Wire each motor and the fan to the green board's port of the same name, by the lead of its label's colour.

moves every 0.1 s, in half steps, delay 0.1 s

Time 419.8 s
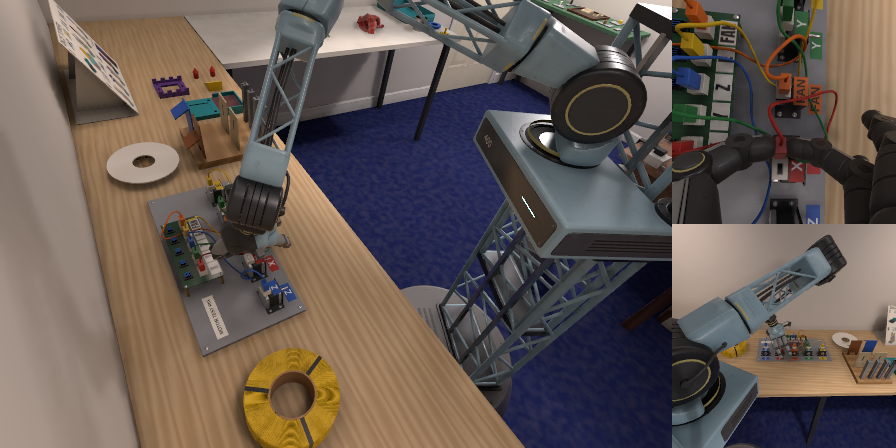C546 R466671392486593534585494552007t500480657i530596675m500511660r470597676e509529448

R505496496458502476500
R504496494458502476500
R502496495464502480500
R502498495473502486500
R501500497485500492500
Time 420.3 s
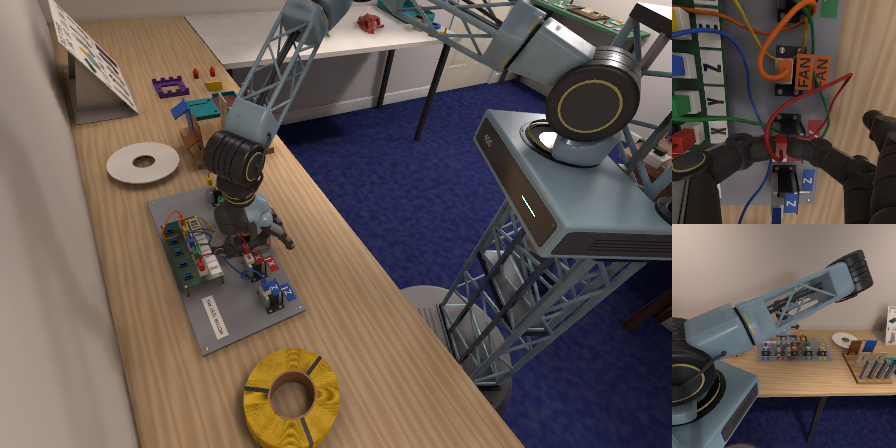C546 R468670390503600505585495552007t500480657i530597675m500511660r470597676e515536467

R503500501494500496500
hold
hold
hold
hold
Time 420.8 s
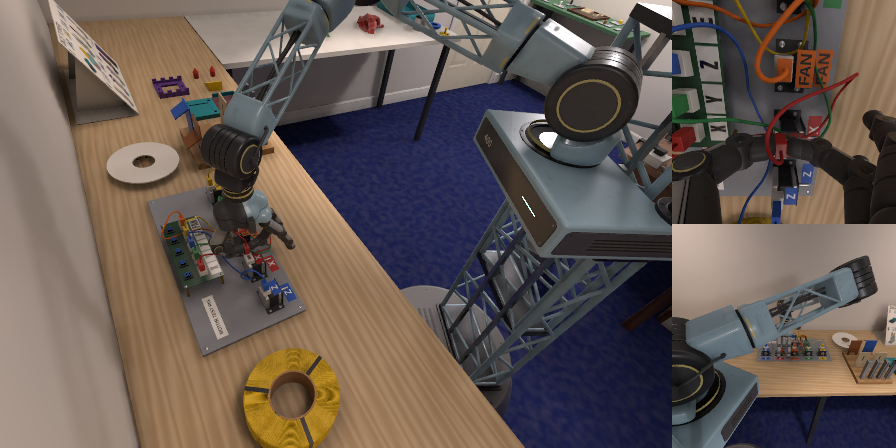C546 R468670390505600501585495552007t500480657i530597675m500511660r470597676e517538472

R501500497
hold
R501502497
hold
hold
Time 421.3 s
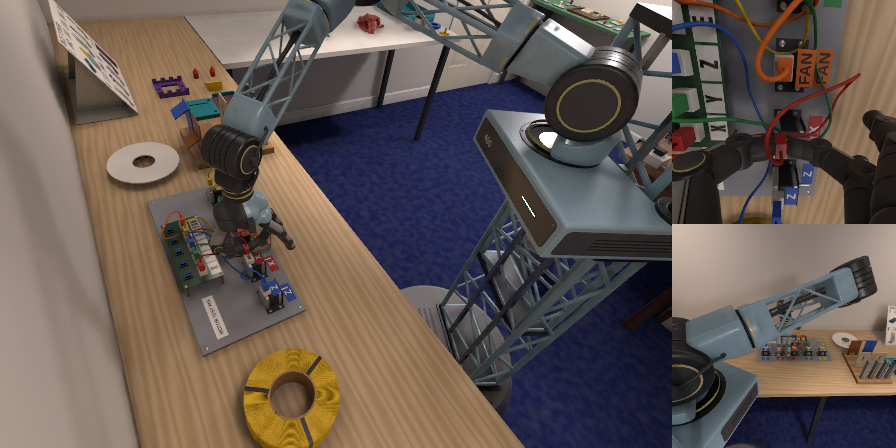C546 R468671390505600501585495552007t500480657i530597675m500511660r470597676e517538472

hold
R502498499t500505498m500491496
R502494499t500506498i500499501
R501490497r500499500
R501488497m500491495
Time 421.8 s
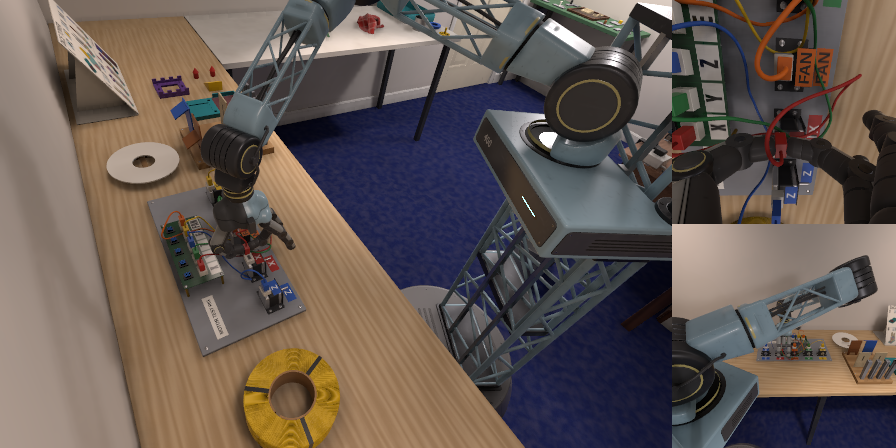C546 R468670390505600501585495552007t500480658i530596675m500511660r470597676e517538472

R504490494501500502500i500499501m500490495r500499500
R506492490503500501500i500499501r500499500
R507496488505500502500
R507500488e493498486
R508502489503500501500e496500491
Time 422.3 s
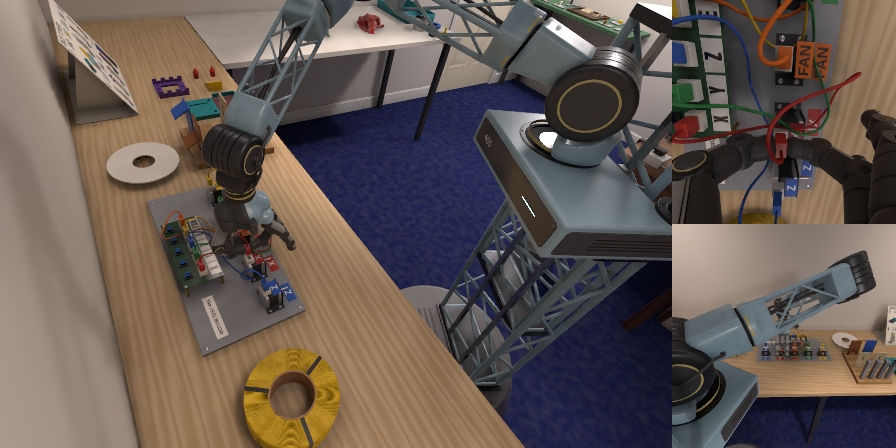C546 R469668388504600503585495552006t500481658i530595676m500511660r470594676e517536470

R506502493503500501500e497498493
R503500496e497496495
hold
hold
hold
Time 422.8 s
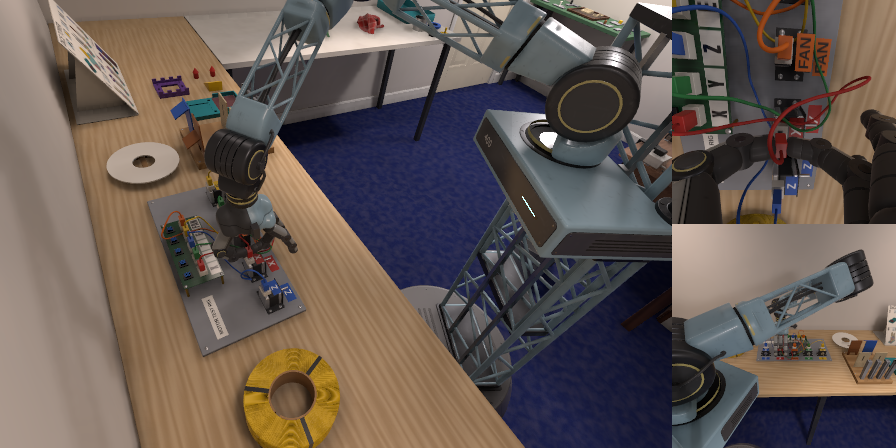C546 R470668386503600504585495552006t500481658i530595676m500511660r470594676e516535468

hold
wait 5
R500502500499502498500t500508496m500487493r500501500
R500504500t500509496m500486492
R498506501497500499500
R498508501r500499500
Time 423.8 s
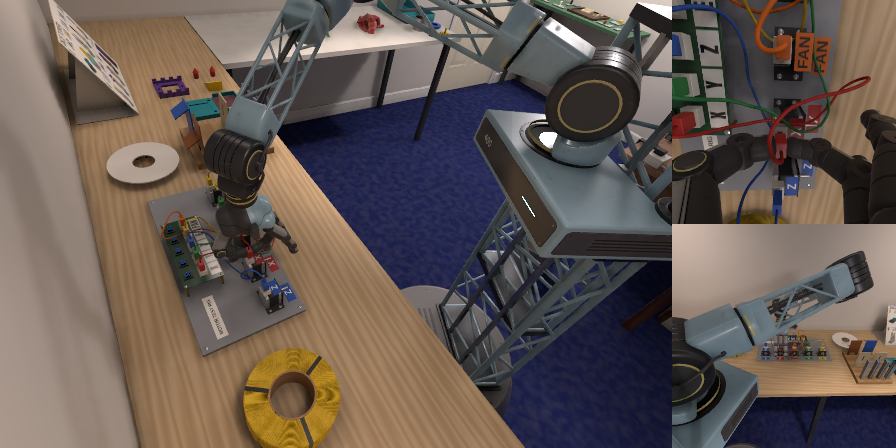C546 R470669386504600504586494551006t500481658i530595676m500510660r470596676e516536468

hold
hold
hold
Rt500513493i500502499m500479487r500503499
Rt500518490m500472480
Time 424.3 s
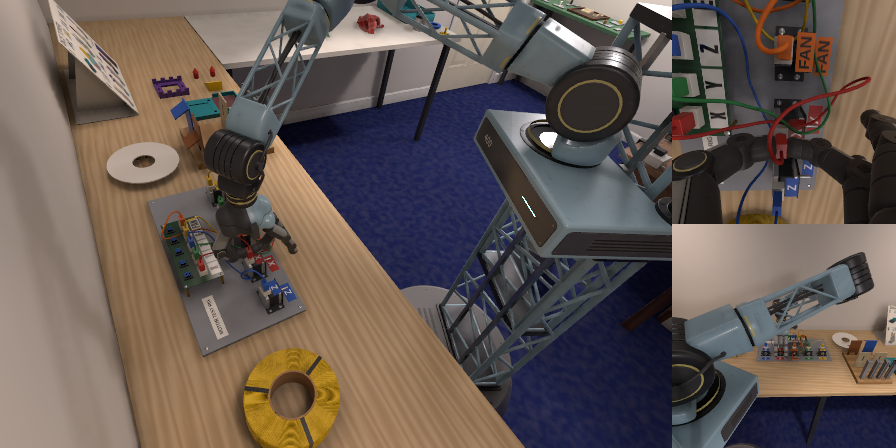C546 R470669387504600503585495552006t500481657i530595676m500510660r470594676e516537469

R500508500t500518489i500501499m500471479r500501500
R500512500i500499500
R500516500r500498501
R500522500
R502524499
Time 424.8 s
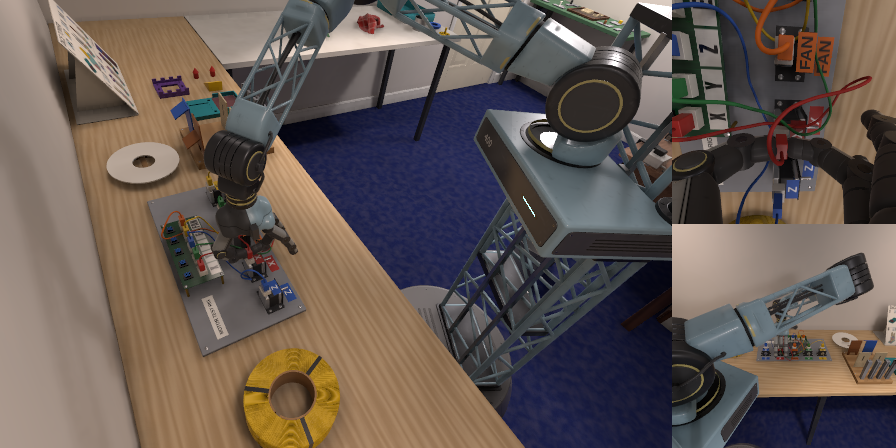C546 R470670387504600503585495552005t500482657i530595676m500511659r470596676e516537468

R502526499
R503524501
R503524501
hold
R503520501
R502512499
R502506499
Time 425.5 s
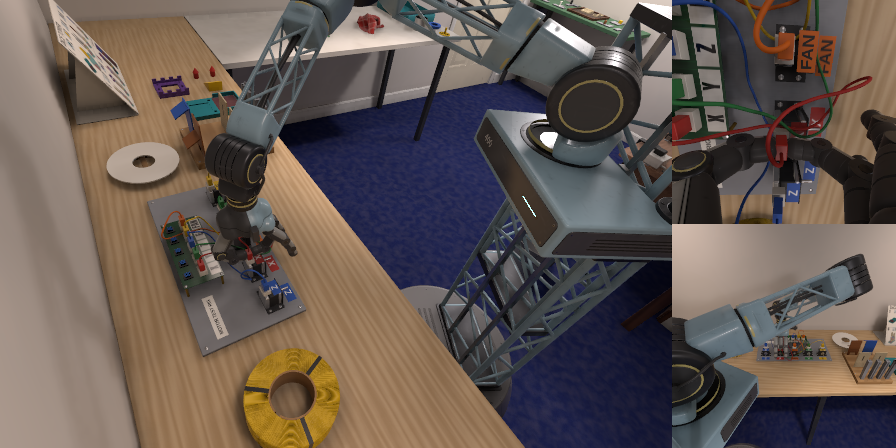C546 R470671387504600503586495552006t500482656i530595676m500511658r470595676e515538468

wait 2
R502506499
R502504499
R502502499
R500500500
R500498500
R500496500
R500494500
R501494502500502500500
hold
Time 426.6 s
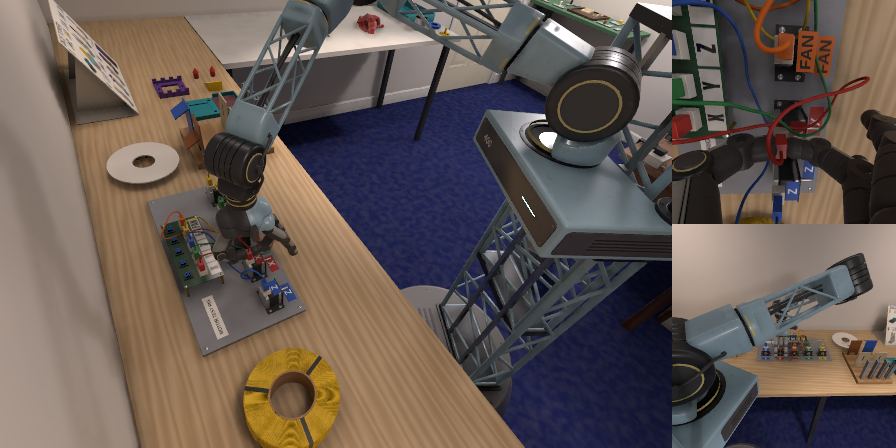C546 R470671387504600503585495552005t500482657i530595676m500510660r470595676e515537468

R500496500500500500500
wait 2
R500498500t500510495m500484491
R501500502t500499500m500499500
Rm500500501
R500500500m500500499
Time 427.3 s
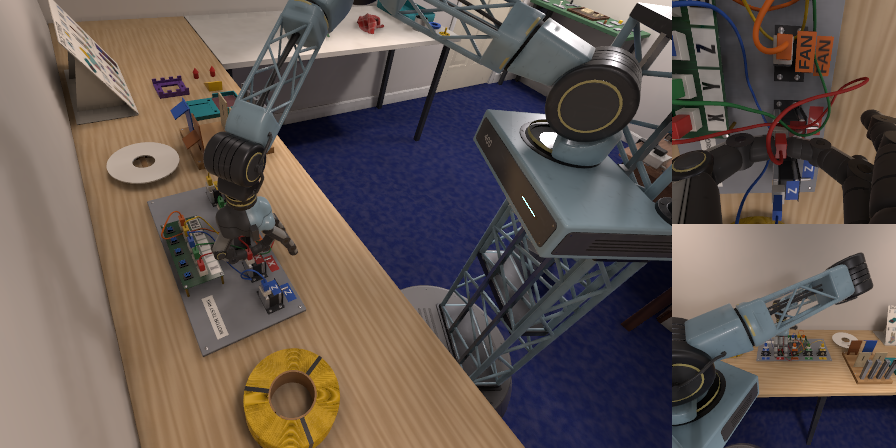C546 R470671387505600503586495551007t500480658i530595676m500511660r470595676e515537468

Rt500500499m500500499
Rt500499499m500501499
Rt500495499i500502499m500504499r500502499
Rt500492500i500515492m500512500r500515492
Rt500489501i500517491m500515500r500520489
Rt500489501i500516490m500514500r500520488
R500496500t500490501i500515489m500511500r500515489
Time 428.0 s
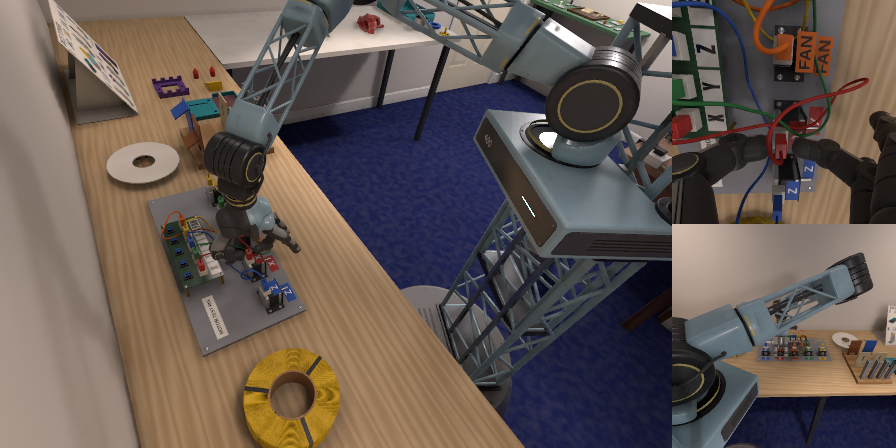C546 R470671387505600503586495551025t500473657i530606670m500521660r470607670e515537468

R500490500t500494501i500513490r500510492
R500480500t500498501e505494506
R500472500t500501500i500505496r500505496
R500460500498500501500
R502450499497500504500
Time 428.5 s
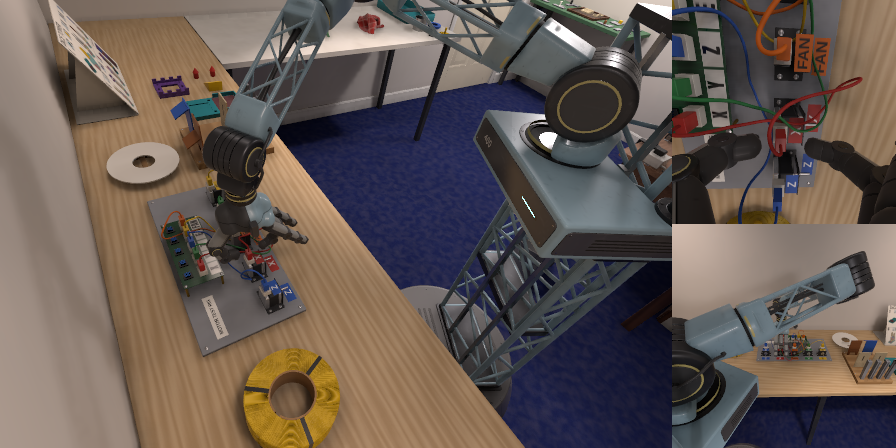C546 R470667387504600503586495551044t500464658i530623658m500532660r470623659e516536469

R502442499497500504500i500501499r500502498
R500438500498500505500
R500450500497500504500
R502464499497500504500r500503497
R500482500
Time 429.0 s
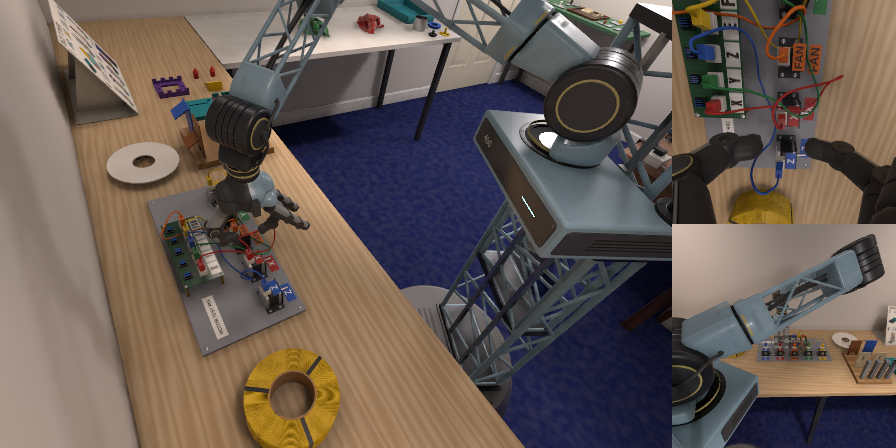C546 R470653386501600501586499551043t500466658i530624657m500532660r470623659e521525472

hold
R500502500
hold
hold
hold
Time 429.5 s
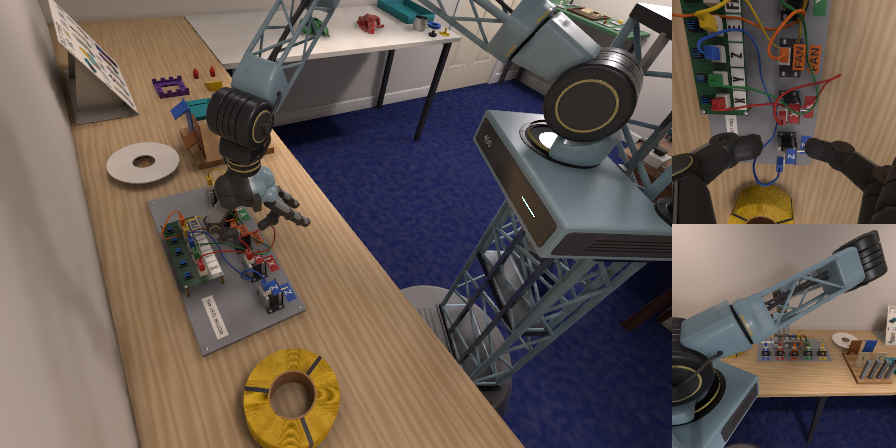C546 R470651387500600500586500551043t500466658i530625657m500532660r470622659e522524473

R502498495500510500500t500505500m500496500r500502498
R506498488499524498500t500503499m500497499e495502494
R512498479499542498500t500509497i500495504m500487495r500499500e493494486
R517498474501556497500t500502500i500501500m500498500r500503497e492486477
R519496469502564499500t500503499i500499501m500496499r500503497e492482473
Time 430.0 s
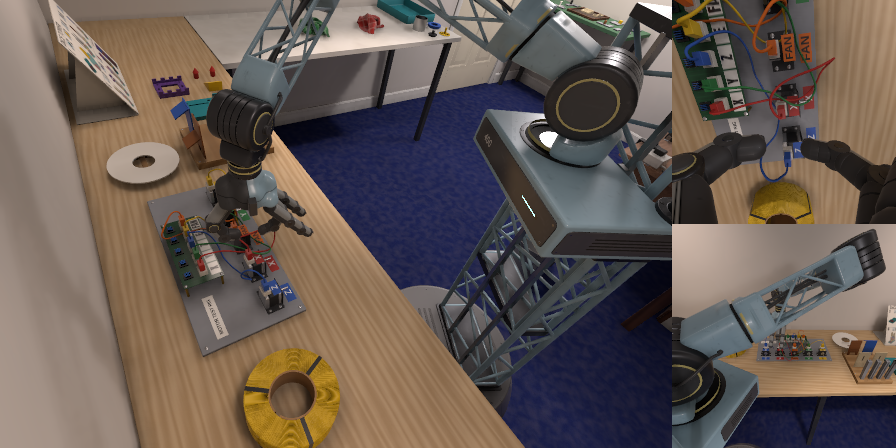C546 R472651384501600500595499531030t500471656i530623659m500525658r470620662e521523471

R518496467502564499500t500508498i500495504m500489497r500502499e492478469
R517496470499566498500t500499501i500501499m500502502r500505496e494476469
R519496469499566498500e493480472
R519498469499566498500m500508503r500504496
R517500470499566498500
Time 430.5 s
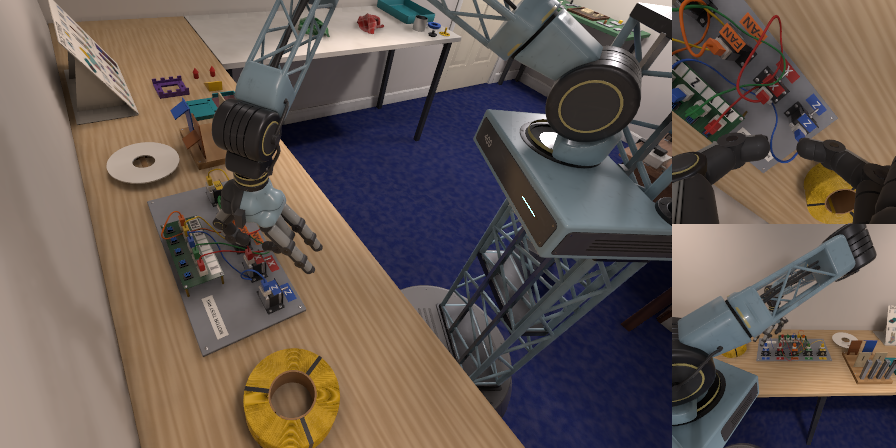C546 R476650375502600500596498472029t500472657i530623658m500525660r470623658e519518463

R518504467499566498500
R518508467498564496500
R517516470496562497500
R514524473497556499500e491502476
R513534481497540499500
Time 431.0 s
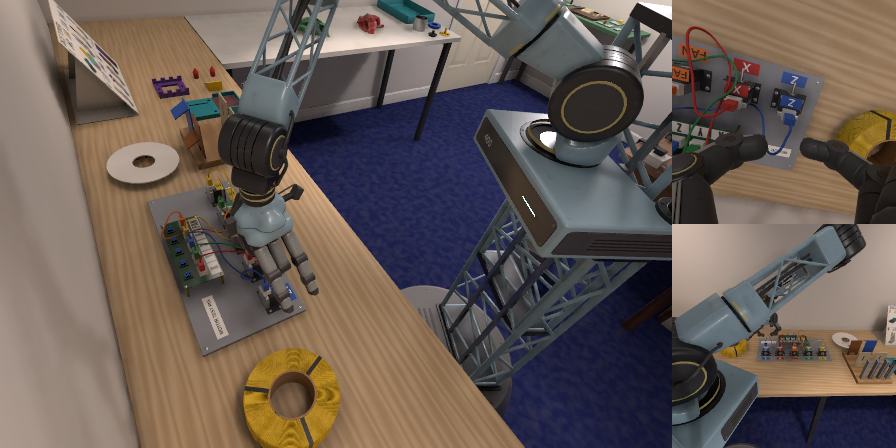C546 R481652367502600497565496424033t500471658i530624657m500527660r470625657e517514455

R507540488499524498500
R502534495500512500500
R499524498
R500512500
hold
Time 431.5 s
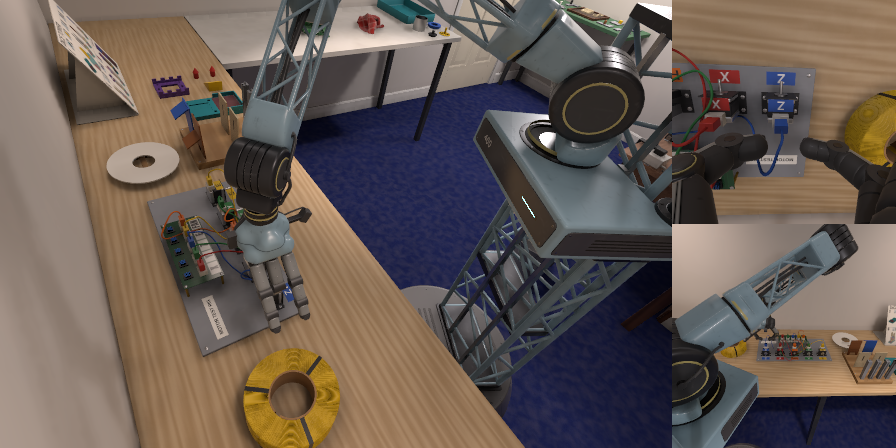C546 R482660365502600496551496414033t500471658i530624657m500527660r470625657e514517450

hold
hold
R500506500
R500516500
R500528500
R500534500499498498500
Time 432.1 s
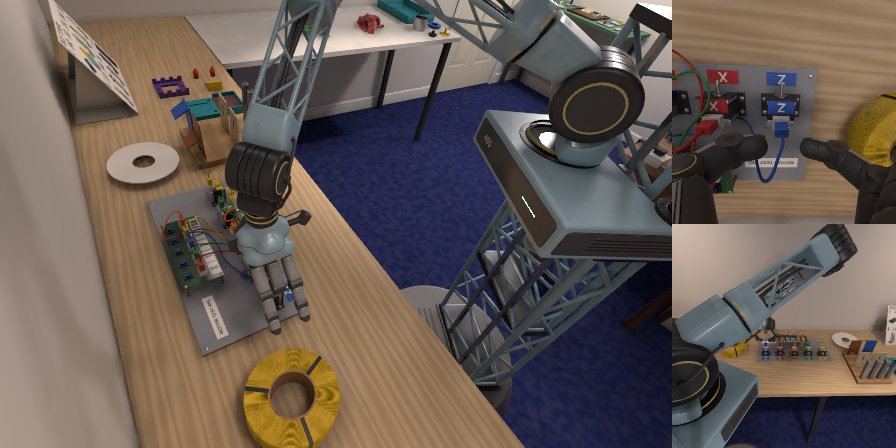C546 R482663365502600496552496414033t500471658i530624657m500527660r470625657e513519450

R501532502
R501528502
R499518503
R498512501
hold
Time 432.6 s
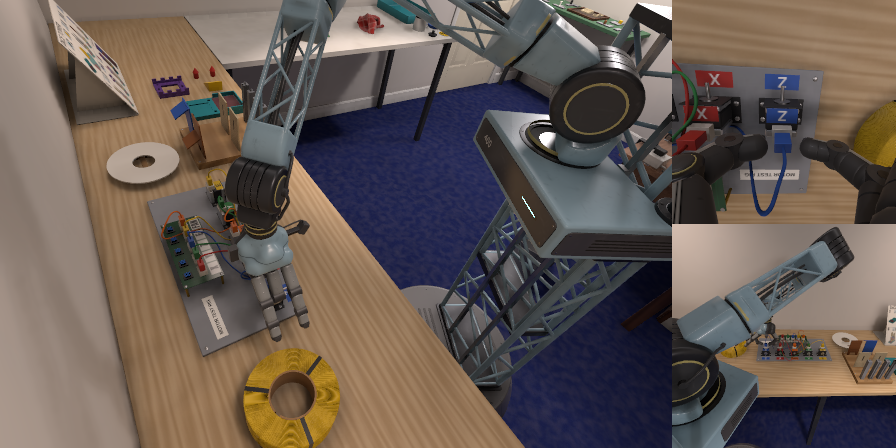C546 R482670365503600496552495415033t500471658i530624657m500527660r470625657e511524449

hold
hold
Rt500505500m500497500
R499500498t500507500m500495500
Rt500506500
Rm500495500
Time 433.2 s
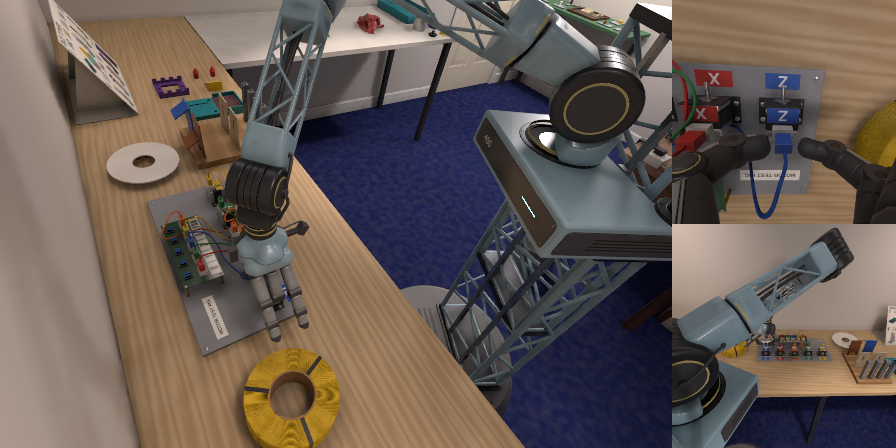C546 R481670365503600496552495415025t500475658i530624657m500524660r470625657e511524449

Rt500502500m500495500
Rt500502500m500495500
Rt500503500m500495500
Rt500504500m500495500
Rt500499500m500499500
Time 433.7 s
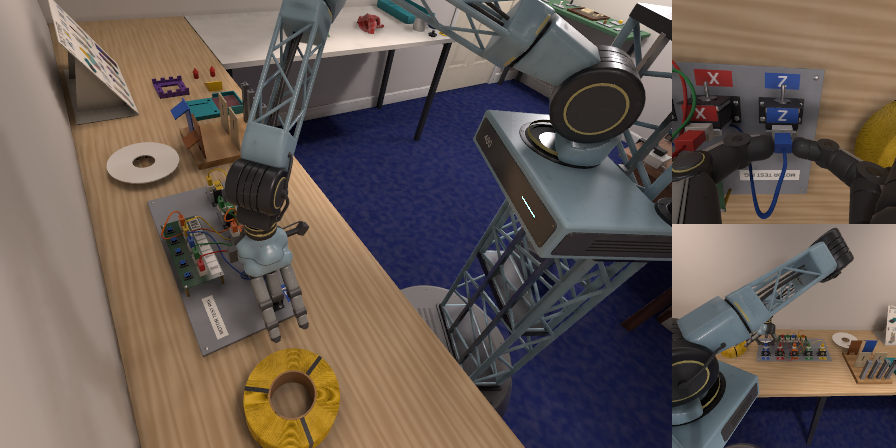C546 R481670365503600496552495415015t500479658i530624657m500517660r470625657e511525449

Rt500503497i500497503m500493496r500497503
Rt500508495i500494505m500486492r500494505
Rt500512493i500493506m500480488r500493506
Ri500492506m500482490r500492506
Rt500513494i500492506m500481490r500492506
Ri500492506r500492506
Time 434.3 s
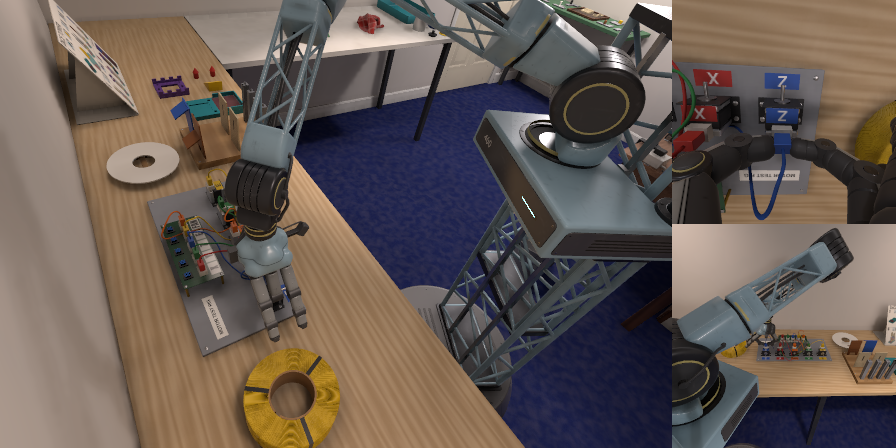C546 R482671365503600496552495415012t500480657i530618663m500515659r470618662e511525449

Ri500492505r500492505
Rt500514492i500492505m500477486r500492505
R501500502495500504500t500517490i500492505m500473482r500492505
R504502503491500509500i500492505m500472481r500492505
R504506503491500509500t500519489i500492504m500471481r500492505
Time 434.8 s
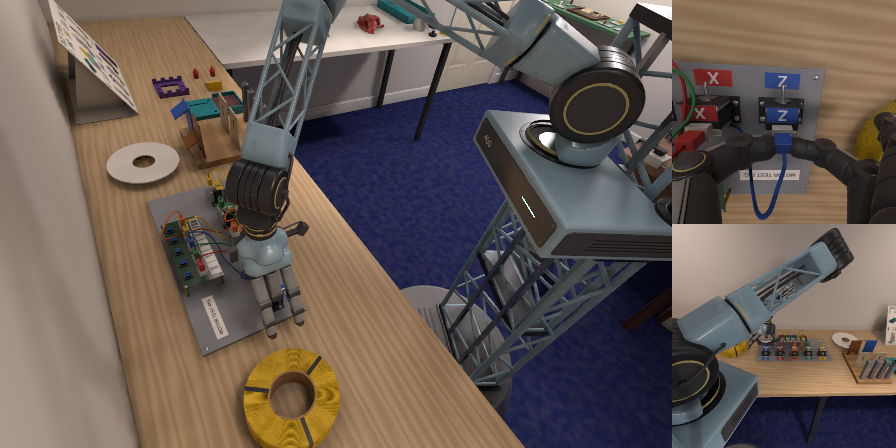C546 R481671365502600495552495415011t500480657i530606671m500515659r470606671e511524449

R504510503i500494503r500493503
R503516501499500503500i500495502
R503522501t500518490i500496502r500497501
R503522501r500498501
R503524501
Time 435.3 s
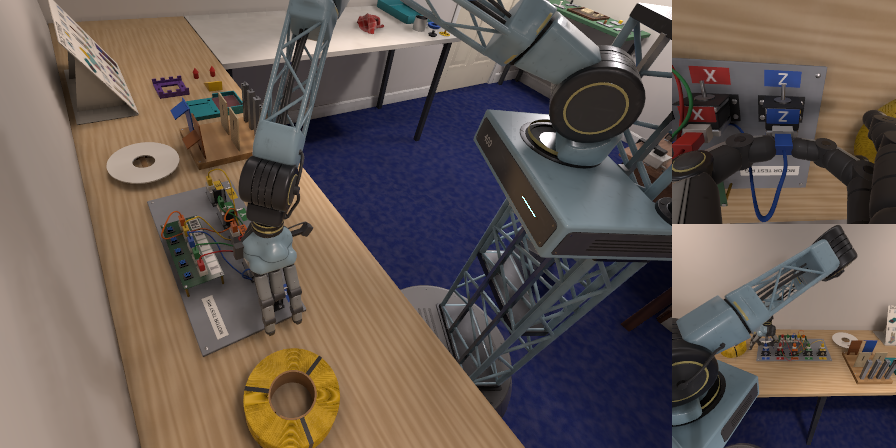C546 R482671365497600491553494415011t500481656i530596676m500515659r470596675e512523451

R503522501
R503516501e496516506
R503510501
R503504501
R503504501
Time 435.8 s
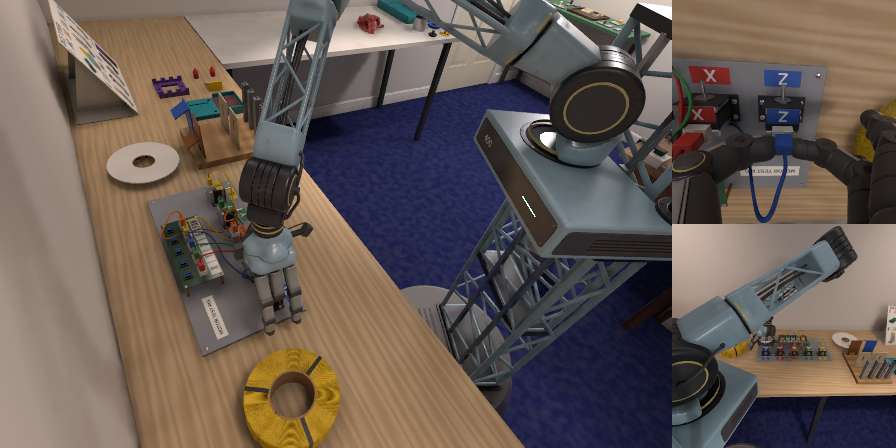C546 R482671365497600491553494415011t500481656i530595676m500515659r470595676e512523451

R503504501
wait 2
R501502502
hold
R503498501
R503496501
R501496502
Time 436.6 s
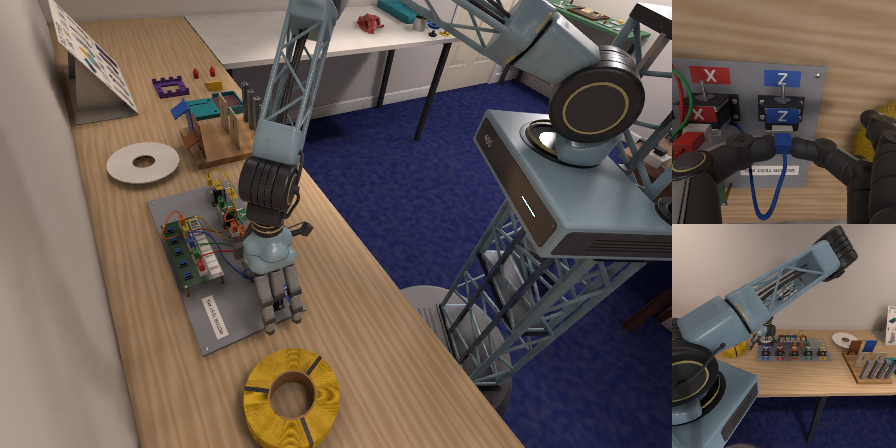C546 R482671365497600491553494415011t500480657i530595676m500515659r470595676e512523452

R501494502
hold
R501496502
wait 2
R501498502t500510495m500484491
R501500502t500499500m500499500
Rm500499500
Rt500499500m500499500
R500500500m500500499
Rt500499499
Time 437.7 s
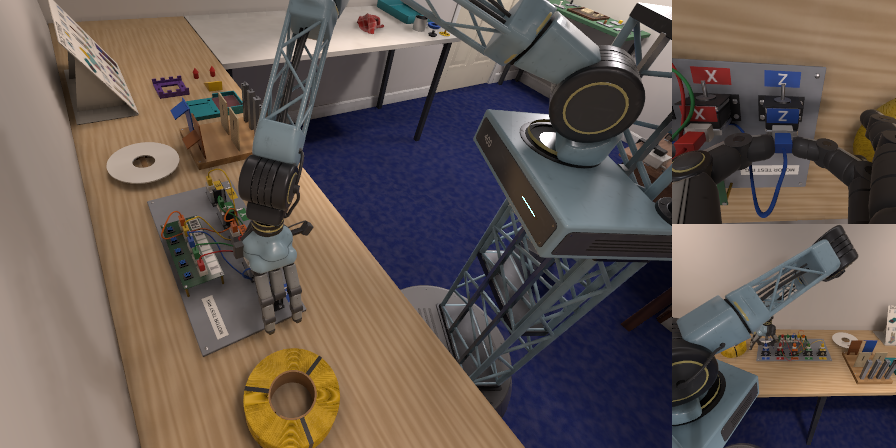C546 R482670365497600491553494415015t500479658i530595676m500517661r470595676e512523452

Rt500495499i500502499m500504499r500502499
Rt500491499i500516492m500509499r500515492
R500496500t500490500i500522487m500513499r500517491
R500490500t500494501i500520487m500508500r500516490
R500482500t500498501i500515489m500503501r500516489
R500474500i500510492r500513490
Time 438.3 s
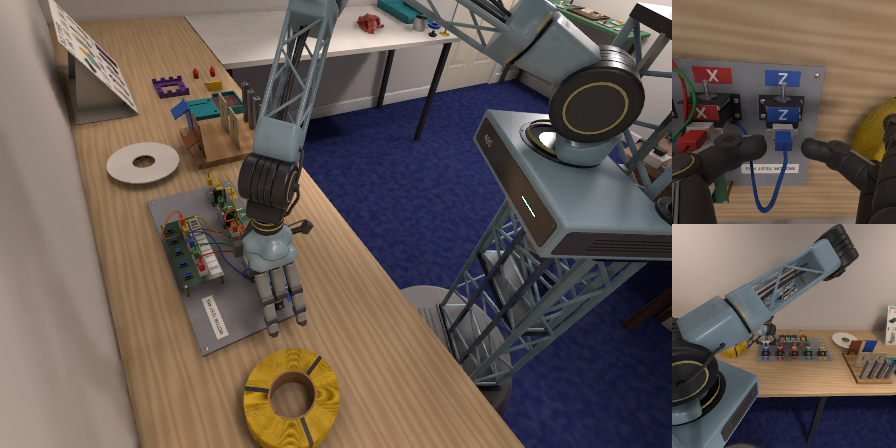C546 R482669365497600491553494415036t500470657i530616664m500529660r470612667e513522452

R500462500502500499500r500510492
R502450499505500497500i500503497
R500440500510500498500r500504496
R499438498512500497500
R499448498510500498500i500501499e510470489
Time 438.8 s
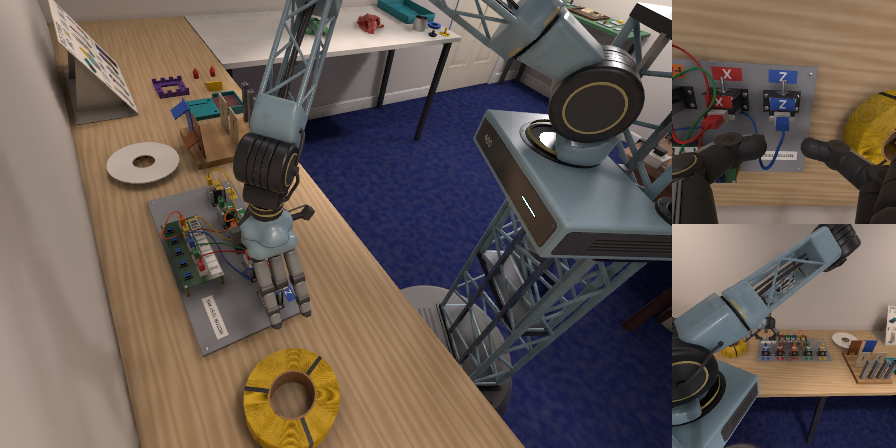C546 R482657365498600496553497415035t500470658i530624658m500528660r470622659e516514451

R500464500507500497500r500504496
R500482500r500503497
R500494500
hold
hold
R498486505t500498500m500502500r500503497
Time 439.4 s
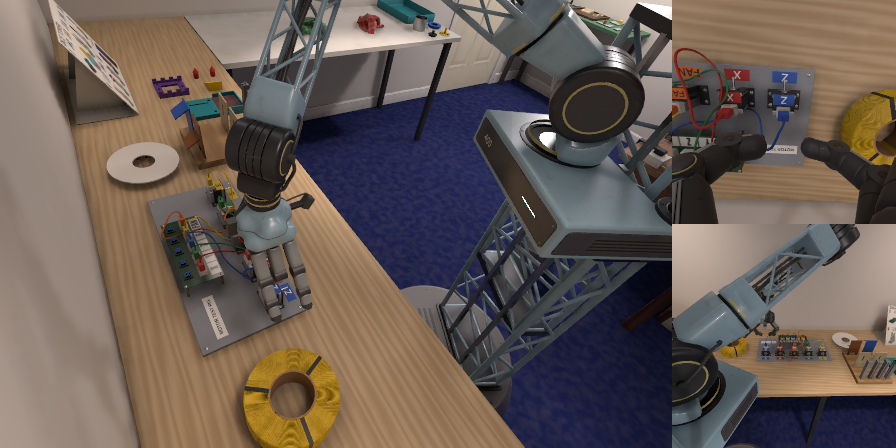C546 R482650365500600500553500415035t500470658i530624657m500528660r470621661e517510450

R495470513t500495500m500505500
R490448525502500499500t500492503m500508503
R484434536t500489508m500510508r500503497
R478434552t500488513m500511512
R472444571500502500500t500490514m500510513r500503497e539476555
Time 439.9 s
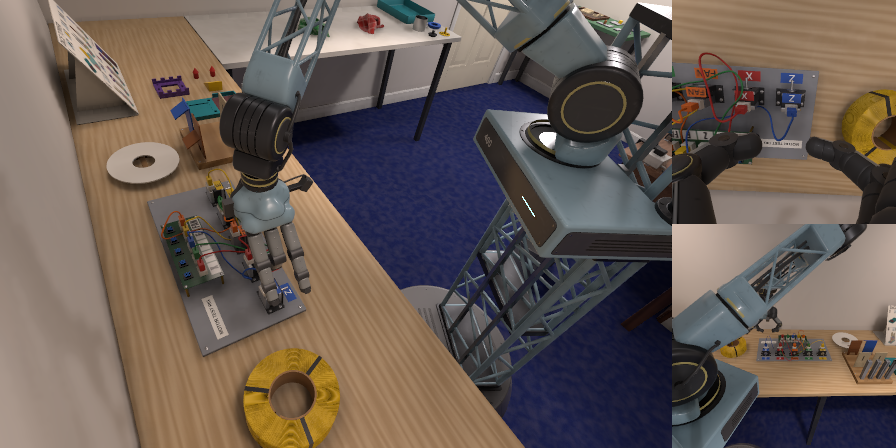C546 R480641370500600500553500415049t500463661i530624657m500536664r470619662e522504454

R464462588m500506509r500503497e536490563
R458478597r500506494e534500562
R455488601e532506558
R455490601e530508554
R456490603e528510551
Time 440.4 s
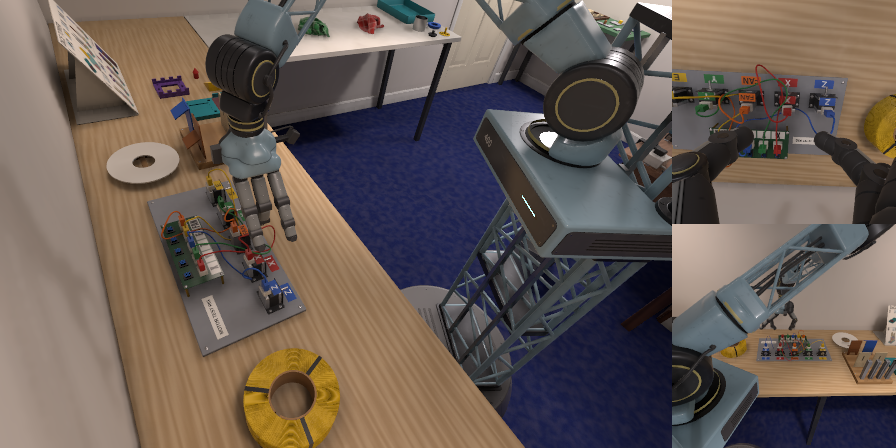C546 R470631395500600500552500415070t500452676i530624657m500546677r470618662e534501472

R456490603t500500499e527510547
R456490603t500499500e526512545
R459490597t500499500e521514541
R468494577
R478496552
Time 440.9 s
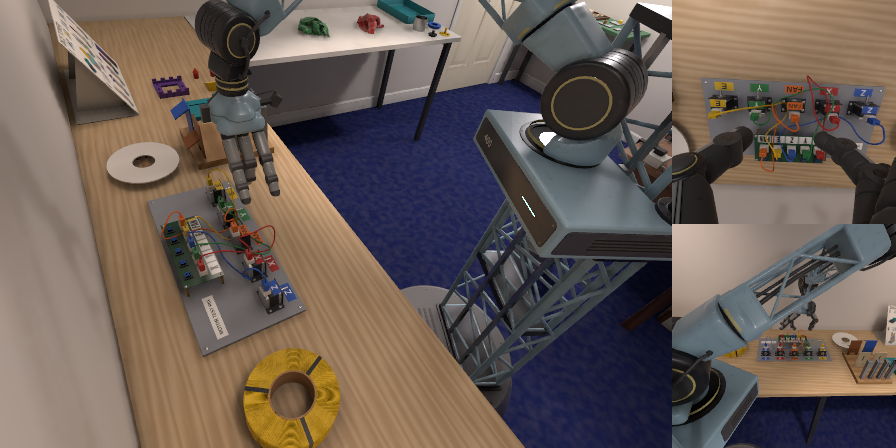C546 R460629419501600500552499415071t500452675i530624657m500546677r470619662e539504482

R489498523
R496498506
hold
hold
R500500500
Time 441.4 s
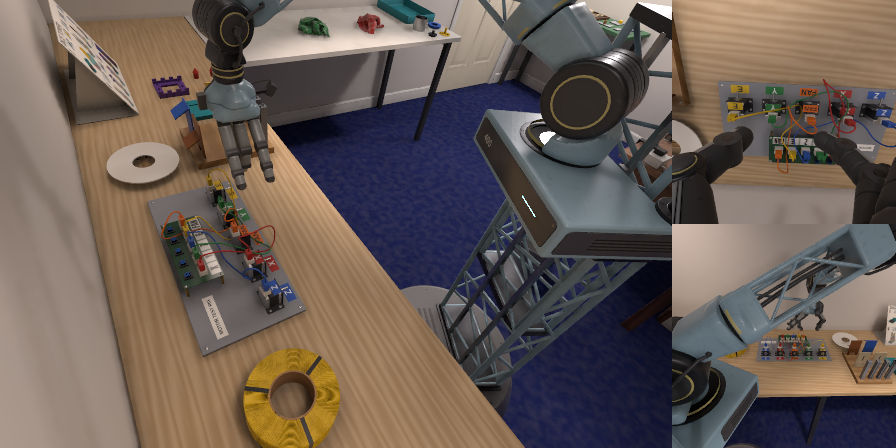C546 R457628426500600500552500415071t500452675i530624657m500546677r470619662e541505484

hold
R499502498
R490510502
R480522509
R466538516
R455552521
R448558525
